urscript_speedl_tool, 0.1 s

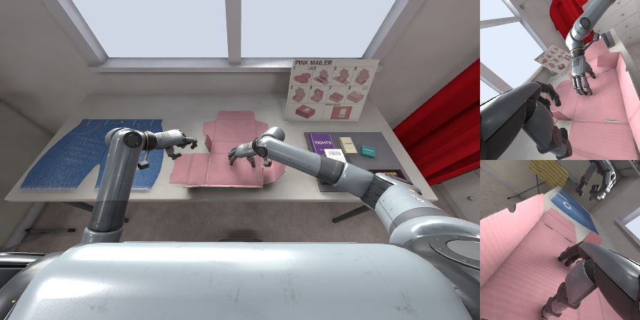R 12 650 386, -2 100 2, -98 -2 19, 89, tips 17 -6 124, 28 99 125, 6 100 125, -17 100 121. L -217 533 374, 21 97 15, -78 26 -56, 27, tips 17 -16 108, 27 -76 109, 6 -44 75, -13 -40 66. Base. Camera 667, 0 85 53, 100 0 0

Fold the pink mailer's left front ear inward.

speedl(in_tool([0.000, 0.000, 0.000, 0.00, 0.00, 0.00]), a=5) # right
rq_move(59) # right
set_thumb([-0.009, -0.005, -0.003]) # right
set_index([0.000, 0.000, 0.000]) # right
set_middle([0.000, 0.000, 0.000]) # right
set_ring([0.000, 0.000, 0.000]) # right
speedl(in_tool([0.007, 0.031, -0.017, -0.03, 0.01, -0.06]), a=5) # left
rq_move(177) # left
set_thumb([0.000, 0.000, 0.000]) # left
set_index([0.000, 0.000, 0.000]) # left
set_middle([0.000, 0.000, 0.000]) # left
set_ring([0.000, 0.000, 0.000]) # left
set_base([0.000, 0.000, 0.00])
